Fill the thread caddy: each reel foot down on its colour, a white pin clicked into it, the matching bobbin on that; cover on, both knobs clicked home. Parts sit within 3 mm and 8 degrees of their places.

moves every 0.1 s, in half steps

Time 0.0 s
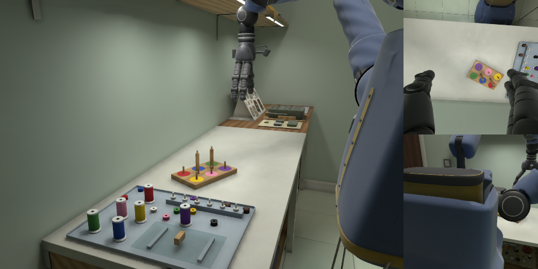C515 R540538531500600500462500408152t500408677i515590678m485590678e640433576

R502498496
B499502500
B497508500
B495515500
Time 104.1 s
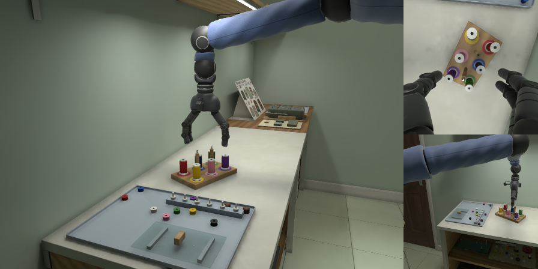C515 R502581519500600501407499536119t500426677i515568678m485568678e601466480

R454510395499480502500t500507500i500487500m500487500e474500495
R454514395499480502500t500508500i500488500m500488500e467506494
R454514397499480502500t500508500i500488500m500488500e464504493
R454516397499480502500t500508500i500488499m500488499e460506491
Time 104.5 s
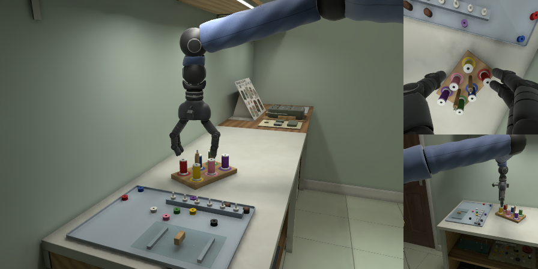C515 R493584500499600501403499524099t500434677i515555678m485555678e597465479

R453516394499478502500t500509500i500488495m500488495e458506490
R454518395499478502500t500510500i500488489m500488489e455506489
R455518397499478502500t500510500i500486484m500486484e451506487
R459520405497480501500t500509500i500488487m500489487e449510486
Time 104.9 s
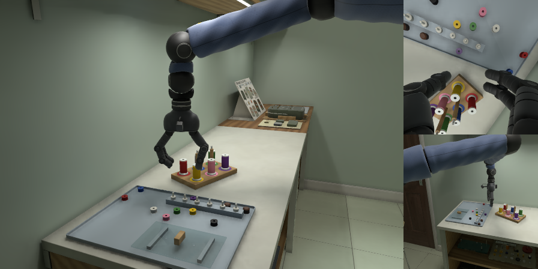C515 R482589476498600501400498506066t500447677i515536665m485536665e587465476

R464522419497482501500t500511493i500489492m500490492e451514487
R474522436499484502500t500512489i500491498m500491498e463516490
R483522455499484502500t500512485i500487500m500487500e473512492
R493520475499490502500t500513487i500488500m500488500
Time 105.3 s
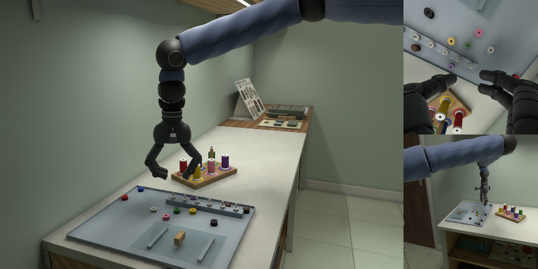C515 R477594465498600500400498495039t500462664i515523661m485523661e580466474

R499516488t500510492i500494500m500494500
R500512496t500508496i500496499m500495499
R499506497t500505500
Rt500505500m500498500
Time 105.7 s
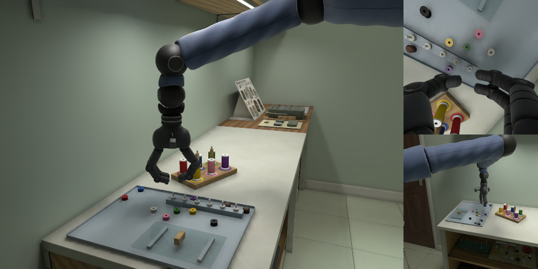C515 R476597464497600500400497494023t500472659i515518660m485517660e578468474

Rt500507500i500499500
Rt500507500
Rt500506500
Rt500501500
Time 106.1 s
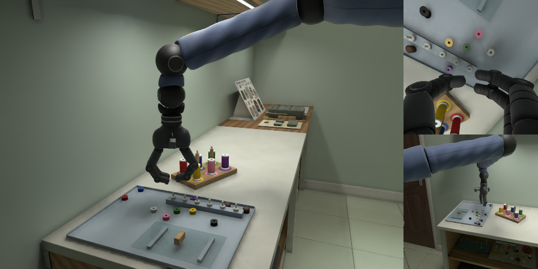C515 R476597464497600500400497494015t500479659i515517660m485517660e579468474

Rt500501499i500498499m500498499
Rt500502500i500499500m500499500
R503498499t500503499i500499499m500498499
Rt500505498i500497499m500497499
Rt500501500i500501500m500501500
Rt500500501i500501501
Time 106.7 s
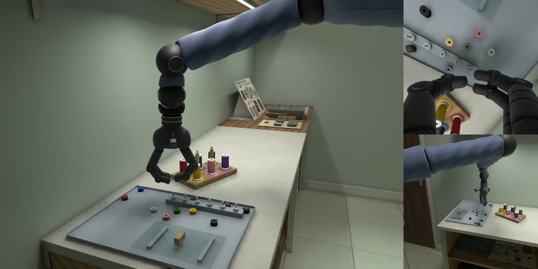C515 R476597465497600500400497494010t500483657i515515659m485515659e579468474

hold
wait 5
R501508498
R501520498
R501532498
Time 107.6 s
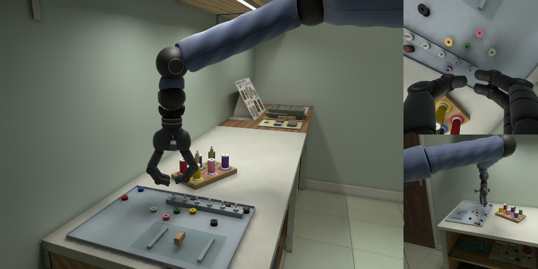C515 R476599465497600500400497494012t500482659i515516660m485517660e578469474

R499536497500498500500
R501532498
R501522498
R503512497
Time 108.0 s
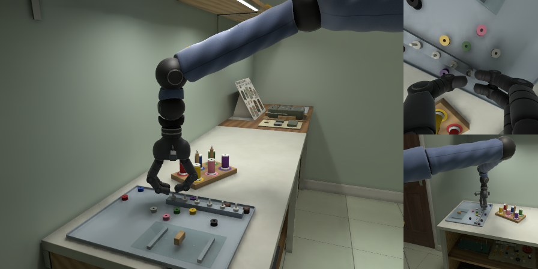C515 R476607465497600499400497493012t500482659i515516660m485517660e576473474

R502506496
Re493500497
hold
hold
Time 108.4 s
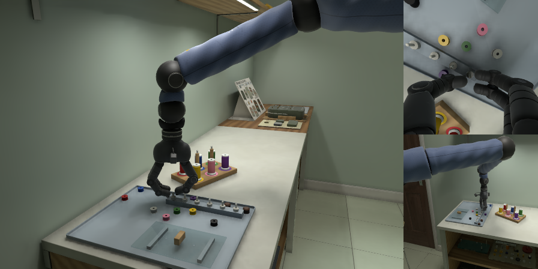C515 R476608465497600500400497493012t500482659i515516660m485517660e576473474

Rt500504500i500496500m500496500
Rt500505500i500495500m500495500
Rt500505500i500495500
Rt500504500i500495500m500495500
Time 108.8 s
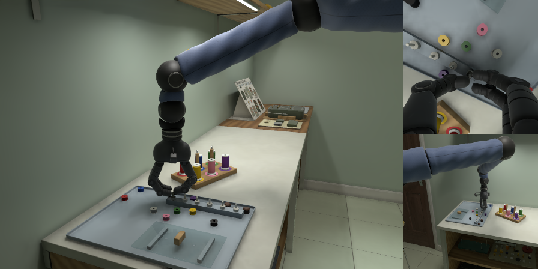C515 R476608465497600500400497493003t500487659i515512660m485512660e576473474

Rt500504500i500495500m500495500
Ri500495500m500495500
Rt500501500i500499500m500499500
Rt500501499i500499499
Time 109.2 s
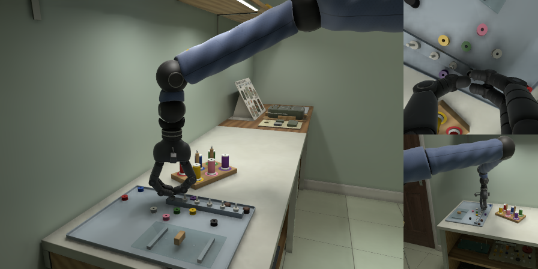C515 R476608465497600500400497493000t500489659i515509661m485508660e576473474

R501498498t500502498i500498498m500499499
hold
Rt500503498i500496498m500498499
hold
R501488498
